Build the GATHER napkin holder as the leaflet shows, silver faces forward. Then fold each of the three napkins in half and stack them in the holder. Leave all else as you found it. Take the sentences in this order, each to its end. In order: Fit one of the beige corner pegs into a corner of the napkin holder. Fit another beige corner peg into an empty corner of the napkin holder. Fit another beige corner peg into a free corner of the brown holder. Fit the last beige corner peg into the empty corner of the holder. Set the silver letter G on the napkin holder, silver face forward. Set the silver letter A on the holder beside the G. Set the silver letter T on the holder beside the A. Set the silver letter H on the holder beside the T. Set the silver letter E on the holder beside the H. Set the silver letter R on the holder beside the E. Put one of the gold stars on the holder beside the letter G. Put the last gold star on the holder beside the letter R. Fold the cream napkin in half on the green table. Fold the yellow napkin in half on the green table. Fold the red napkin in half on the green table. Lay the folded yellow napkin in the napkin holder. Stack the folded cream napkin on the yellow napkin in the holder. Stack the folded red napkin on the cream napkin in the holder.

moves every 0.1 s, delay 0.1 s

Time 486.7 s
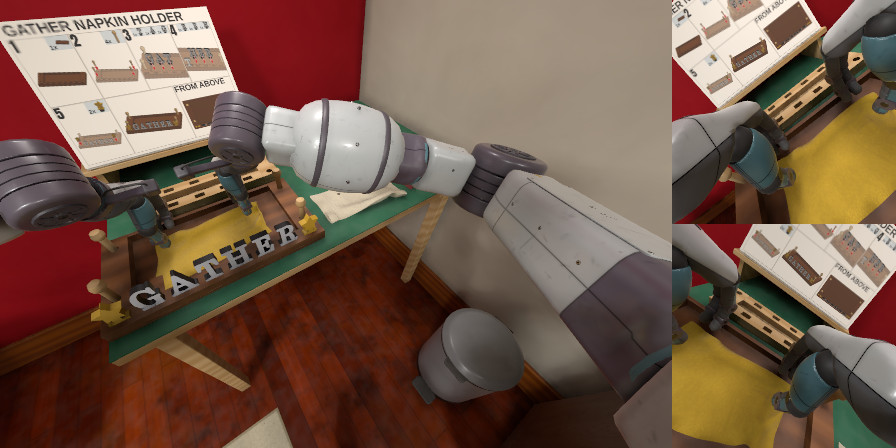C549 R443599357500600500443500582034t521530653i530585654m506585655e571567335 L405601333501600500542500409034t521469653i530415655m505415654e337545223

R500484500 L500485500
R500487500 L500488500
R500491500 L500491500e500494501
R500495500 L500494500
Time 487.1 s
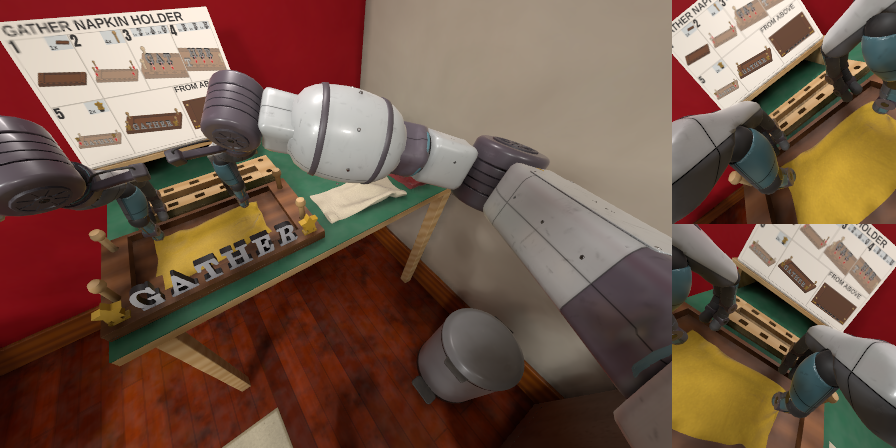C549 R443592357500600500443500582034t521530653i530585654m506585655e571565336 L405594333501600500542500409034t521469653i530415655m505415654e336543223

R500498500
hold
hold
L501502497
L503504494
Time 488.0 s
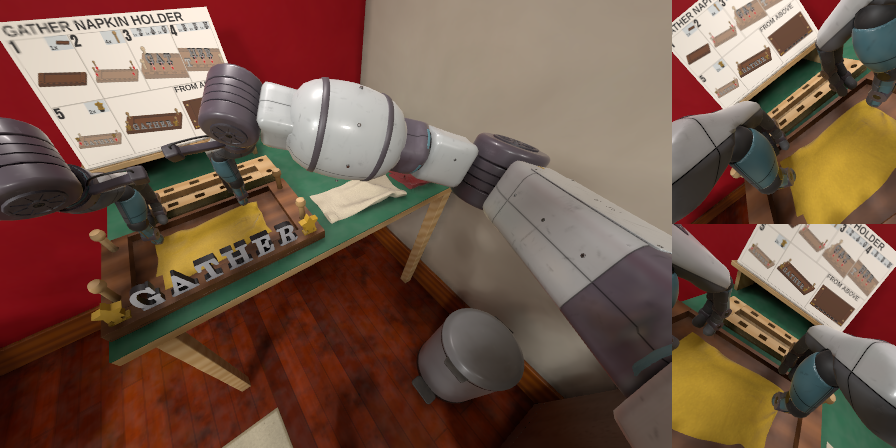C549 R443591357500600500443500582034t521530653i530585654m506585655e570564336 L407595329501600499542499409034t521469653i530415655m505415654e336543222

L506511487498500499500
L506514489498500499500
L504515493498500499500
L502515496
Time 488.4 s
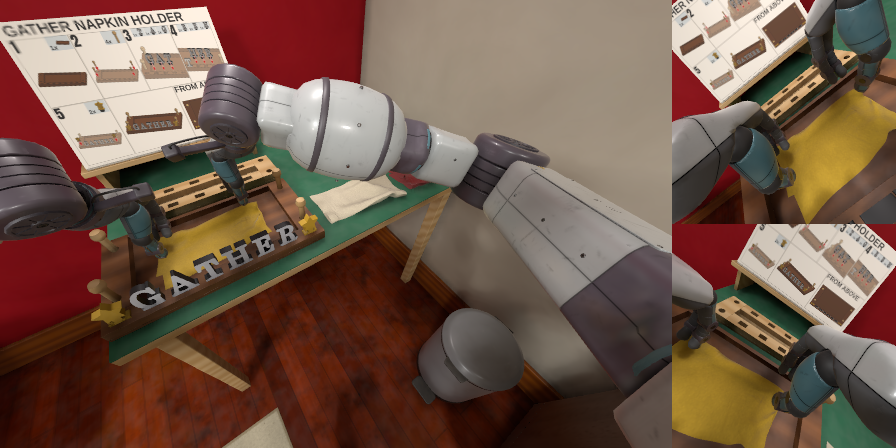C548 R443591357500600500443500582034t521530653i530585654m506585655e570564336 L409599324502600496542496409034t521469653i530415655m505415654e336544220

L501512499498500500500
L501510499e500500502
hold
L500502499
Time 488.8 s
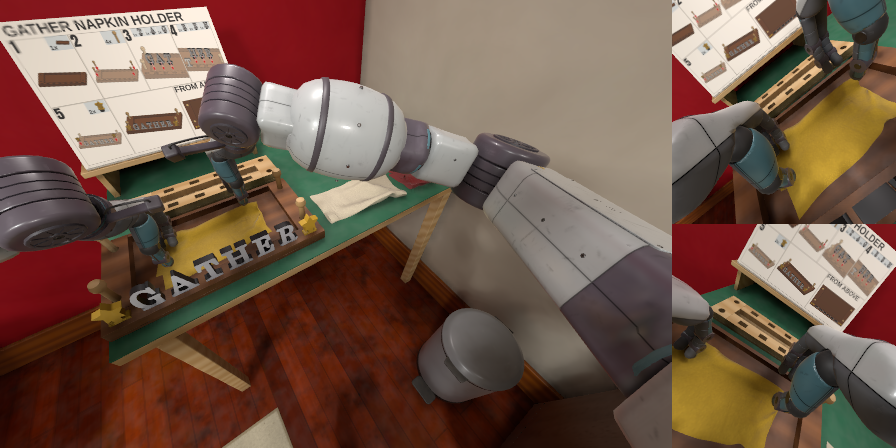C548 R443591357500600500443500582034t521530653i530585654m506585655e570564336 L410604322502600494542494410034t521469653i530415655m505415654e336546220

hold
hold
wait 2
L500501500
hold
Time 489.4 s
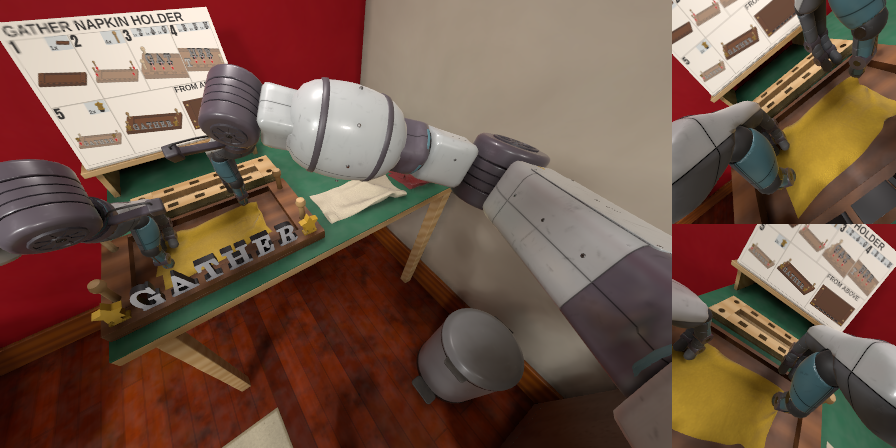C549 R443591357500600500443500582034t521530653i530585654m506585655e570564336 L410605322502600494542494410034t521469653i530415655m505415654e336545220

L500501500
L500501500
hold
L500501500
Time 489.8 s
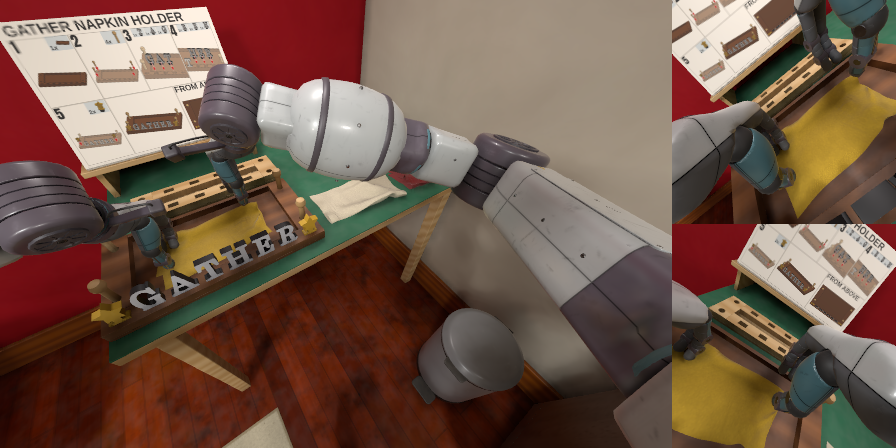C549 R443591357500600500443500582034t521530653i530585654m506585655e570564336 L410606322502600494542494410034t521469653i530415655m505415654e336546220

L500501500
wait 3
L499501501
L498501502
L497501503
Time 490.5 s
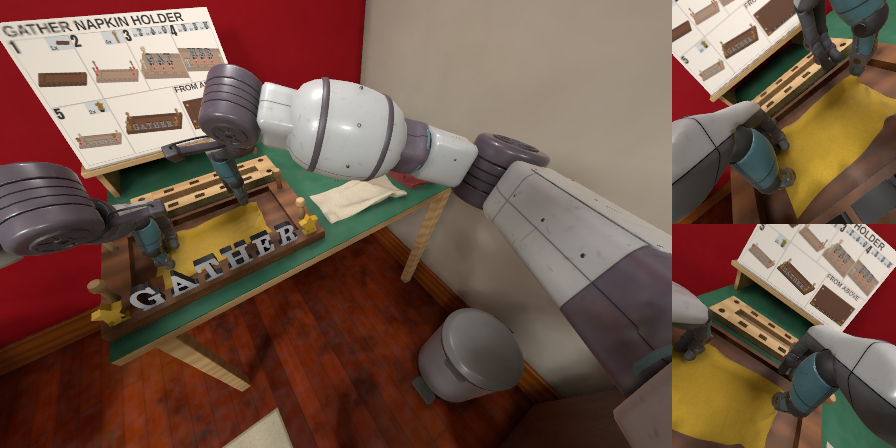C549 R443591357500600500443500582034t521530653i530585654m506585655e570564336 L410606322502600494542494410034t521469653i530415655m505415654e336546220

L497501504
L497501504
L497501504
L497501504
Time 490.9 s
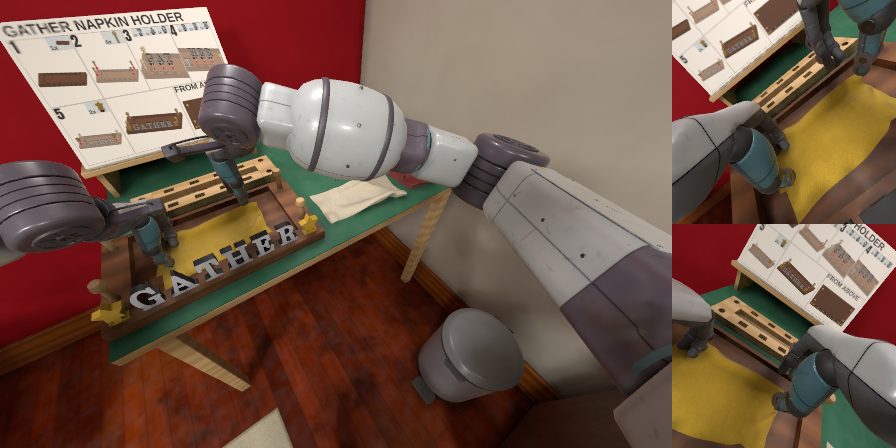C549 R443591357500600500443500582034t521530653i530585654m506585655e570564336 L409607324502600494542493410034t521469653i530415655m505415654e336546220

L497501503
L496501503
L496501504
L496501504i500499500
